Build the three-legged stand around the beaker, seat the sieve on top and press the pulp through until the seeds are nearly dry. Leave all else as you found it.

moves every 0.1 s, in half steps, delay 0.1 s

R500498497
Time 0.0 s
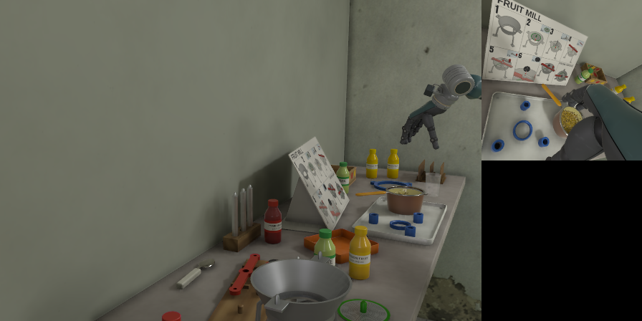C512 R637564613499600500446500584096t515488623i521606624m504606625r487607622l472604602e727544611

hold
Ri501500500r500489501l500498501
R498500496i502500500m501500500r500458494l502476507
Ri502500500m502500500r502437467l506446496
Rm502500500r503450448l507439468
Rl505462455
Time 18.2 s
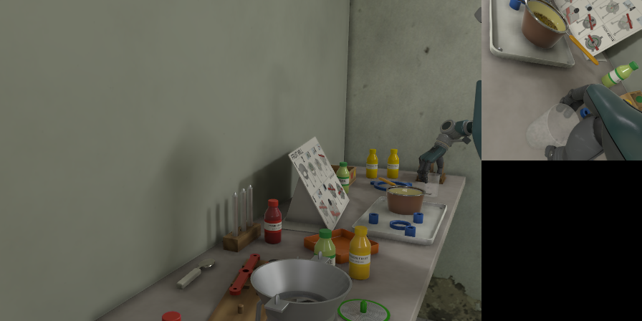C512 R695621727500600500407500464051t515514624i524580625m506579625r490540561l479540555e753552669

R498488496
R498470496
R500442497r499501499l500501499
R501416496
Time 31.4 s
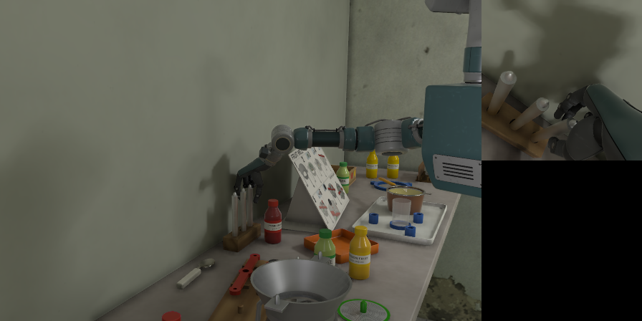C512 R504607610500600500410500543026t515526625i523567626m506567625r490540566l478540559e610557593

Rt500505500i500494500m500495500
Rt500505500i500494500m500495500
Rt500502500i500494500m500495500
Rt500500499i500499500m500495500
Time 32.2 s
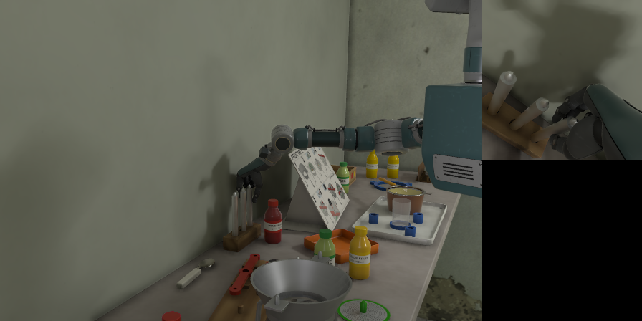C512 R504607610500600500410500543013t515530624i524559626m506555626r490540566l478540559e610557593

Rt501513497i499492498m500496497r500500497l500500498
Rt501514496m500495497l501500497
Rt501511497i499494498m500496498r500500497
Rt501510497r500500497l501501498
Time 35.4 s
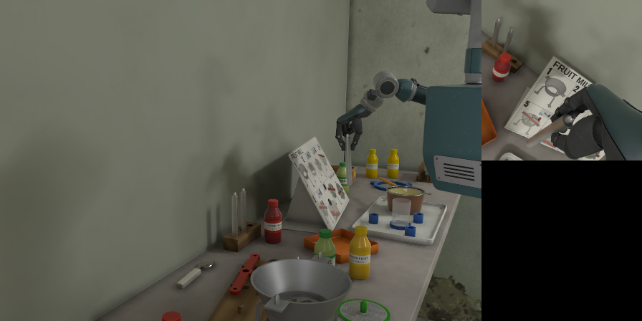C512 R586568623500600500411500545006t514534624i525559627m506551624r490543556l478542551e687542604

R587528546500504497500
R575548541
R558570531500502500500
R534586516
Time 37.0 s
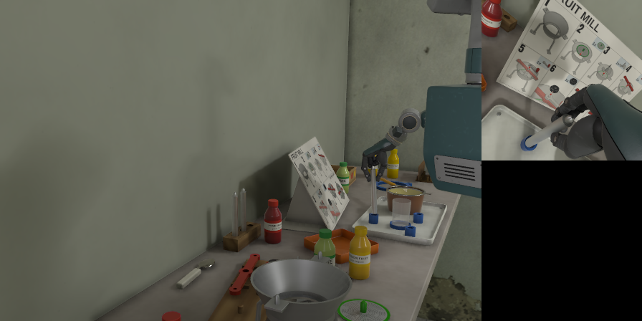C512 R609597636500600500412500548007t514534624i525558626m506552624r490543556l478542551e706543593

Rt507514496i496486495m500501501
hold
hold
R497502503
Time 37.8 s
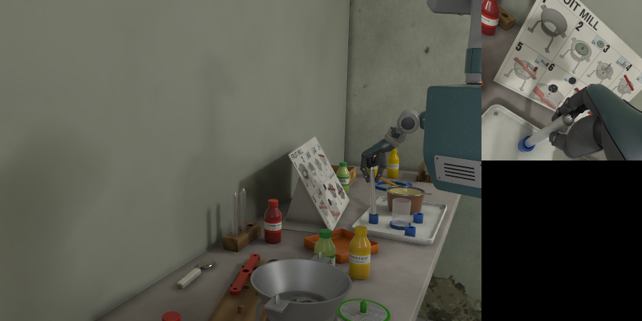C512 R608599638500600500412500548008t516533624i524559627m506552625r490543556l478542551e705544593

hold
hold
hold
R507506498
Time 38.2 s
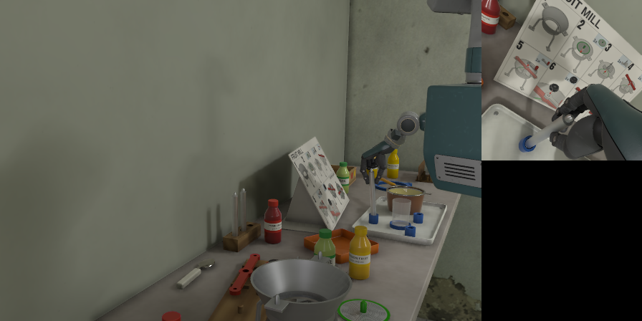C512 R608599638500600500412500548008t516533624i524559627m506553625r490543556l478542551e705543593

R513512498
R515520497500502500500
R513530498
R510542498
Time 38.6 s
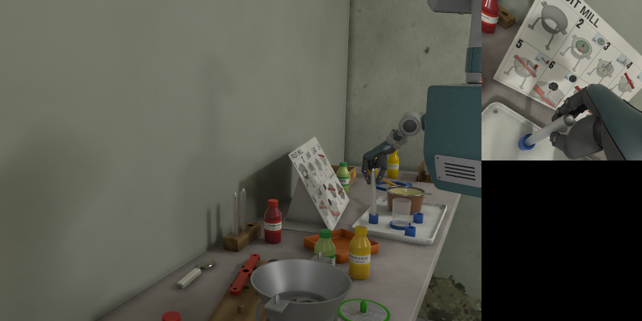C512 R610600638499600501412499548008t516534624i524559627m506553625r490543556l478542551e706542593

R507554495t501514496i498489496m499495497
R505564494
R505564494
R504558495
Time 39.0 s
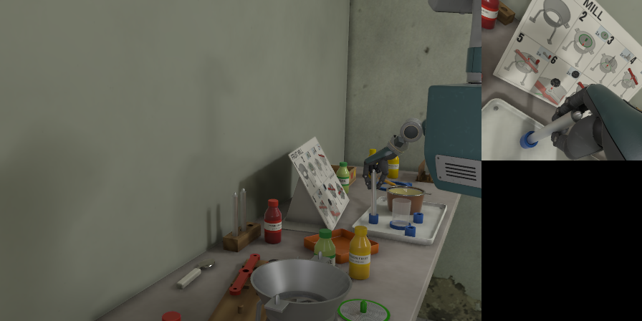C512 R611606639499600501413498549004t513536623i524560627m506549623r490543556l478542551e706543592

R502554494
R502550491
R505558491
R507560492
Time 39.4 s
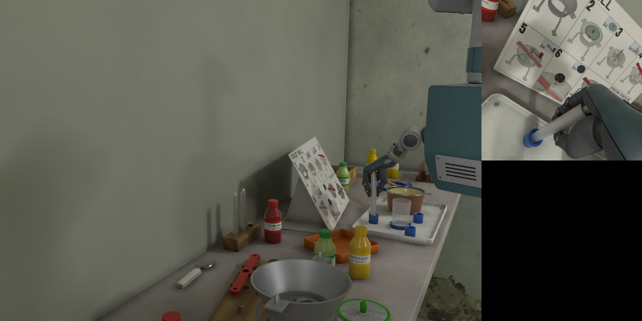C512 R610612639498600501413498549001t511537623i524558626m505549622r490543556l478542551e705545593

R507556492
R505556491
R504554490
R504548490
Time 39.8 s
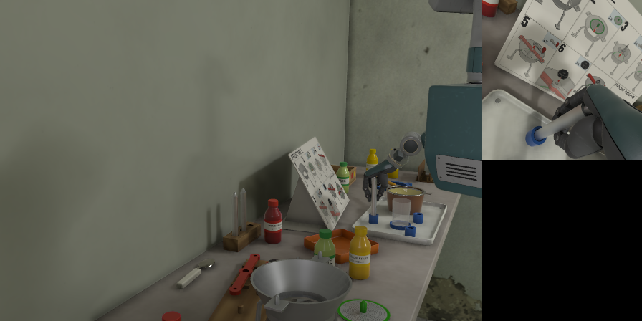C512 R611616639498600501413497549001t511538623i524558626m505549623r490543556l478542551e705547593

R504544490
hold
hold
R505548488
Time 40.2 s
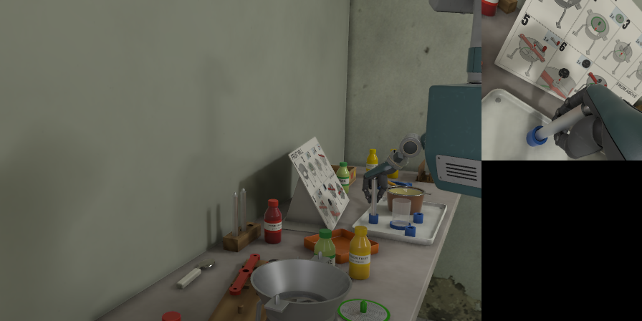C512 R611617639497600501413497549000t511538623i523556626m505549623r490543556l478542551e704547593

R504544490
Ri499493498
Rm500497499
Rt503507498
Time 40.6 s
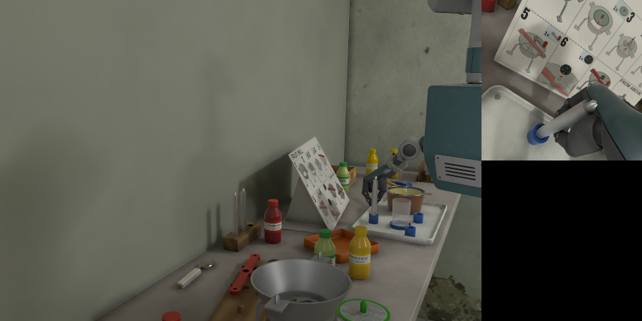C512 R611620640498600499413498549000t513541622i523553625m505550623r490543556l478542551e704548593

hold
Rt502506498i500495498
R503522481t501502499i500498499m500499499
R503516481502498494500t500499500i500501500m500501500
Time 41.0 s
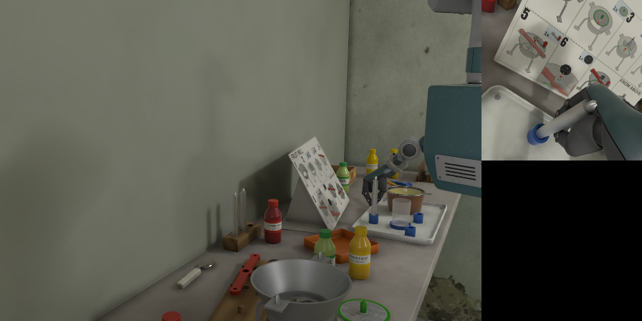C512 R611620640498600499413498549000t513541622i523553625m506550623r490543556l478542551e704548593

R502508483t500498500i499501500m500502500
R502502483t500498500i499501500m500502500
R500500484t501497500i500502500m500502500
R500498484t501493501i500506500m500508501r500499501l500499501
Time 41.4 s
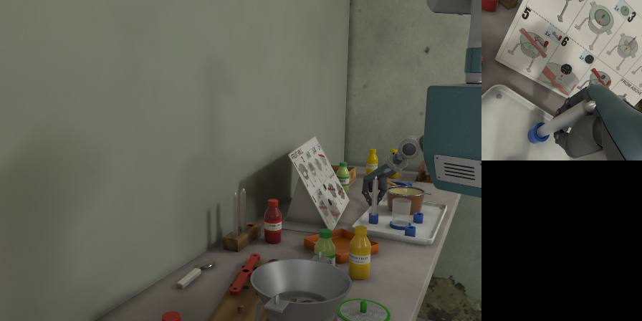C512 R612619640499600498413500549000t512539622i523557625m506552623r490543556l478542551e704548593

R499484486t502483501i500514499m500515501r500499502l500500503
R498464487t502480502i500517499m500516501r500498506l501498505
R498436490t501488501i501510500r500499504l501499503
R500418497t501498501i501503501m501505501l501498504
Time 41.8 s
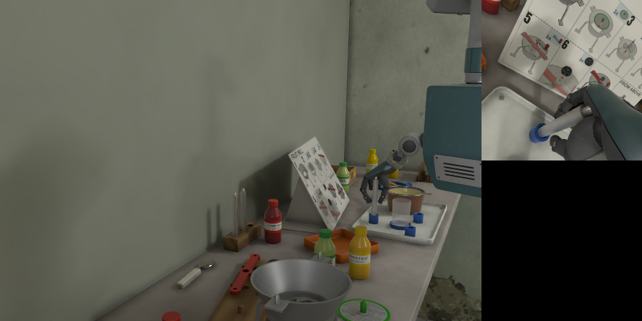C512 R611615638500600498412501548028t514525623i523569625m506566624r490541558l478541554e705546593

R500410500i501498501r500498503
R498414499r500498503l501499503
R497430497r500499503l500500502
R497450497
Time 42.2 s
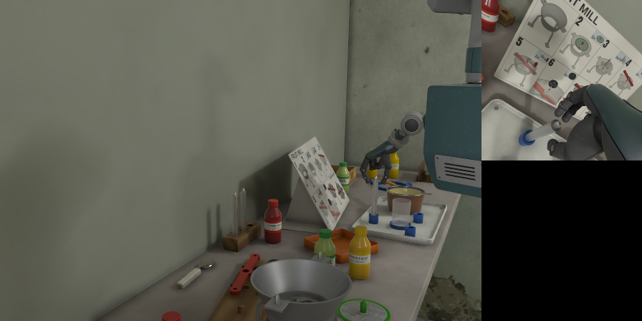C512 R612597638500600500412500548034t515522624i524571626m507571625r490539563l479539558e707541592

R500474497r500501501
Rr500501501
Rr500501501
Rr500500501
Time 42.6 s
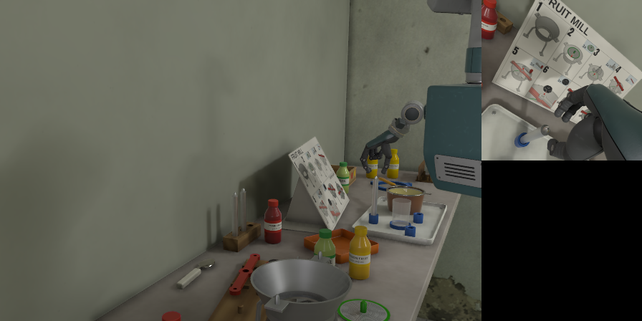C512 R612590638500600500412500548033t515523624i524571626m507571625r490540565l478539559e708540592

hold
hold
hold
R498502496
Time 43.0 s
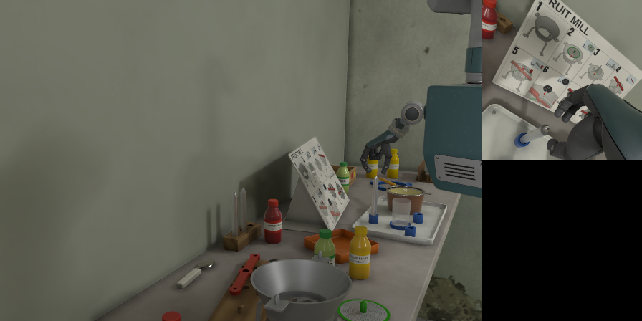C512 R612591638500600500412500548033t515523624i524571626m507571625r490540566l479539559e708540592

hold
hold
R500498497
hold
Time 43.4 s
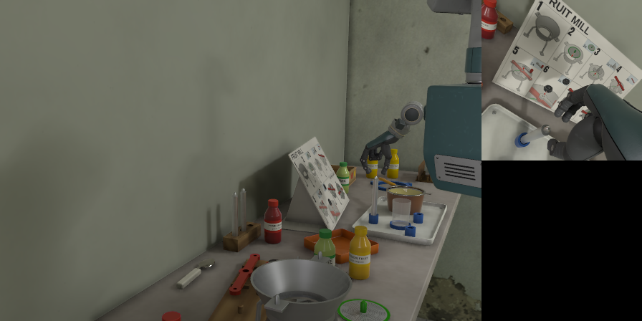C512 R611591638500600500412500548033t515523624i524571626m507571625r490540566l479539559e708540592

R492492493
R479484485
R461474472
R442464458
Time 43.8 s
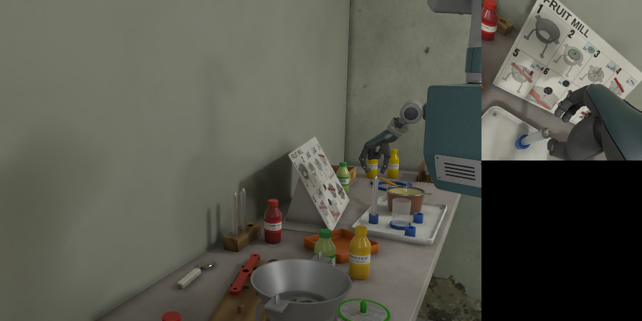C512 R609589637500600500412500548033t515523624i524571626m507571625r490540566l479539559e705541594

R428466446e458512527
R419478438e447516531
R416490435e432520533
R414496434e429526531
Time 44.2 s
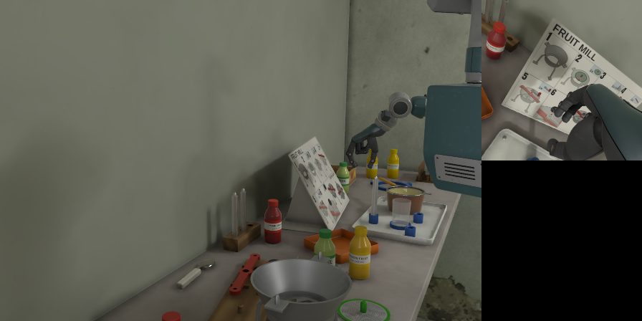C512 R592583625500600500412500548033t515523624i524571626m507571625r490540566l479539559e693545600

R416498432e423524528
R416498432e414520526
R413498433
R411498434
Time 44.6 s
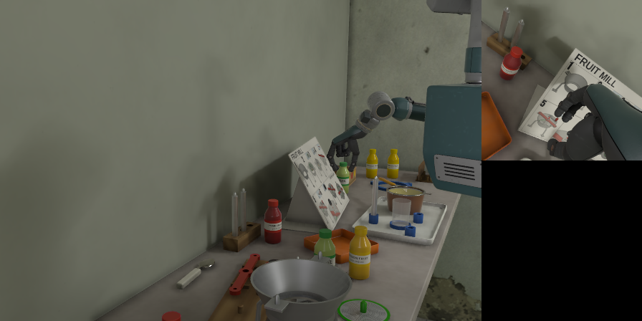C512 R576583613500600500413500548033t515523624i524571626m507571625r490540566l479539559e679549605

R409498440
R407498446501500498500
R402502455
R397502464502502501500e393502492
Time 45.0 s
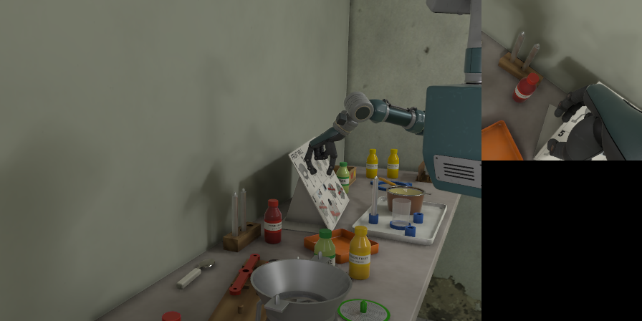C512 R553582599501600500413501549033t515523624i524571626m507571625r490540566l479539559e650554608

R393504474
R390504484502502501500
R389506494500504500500
R388508504502504501500
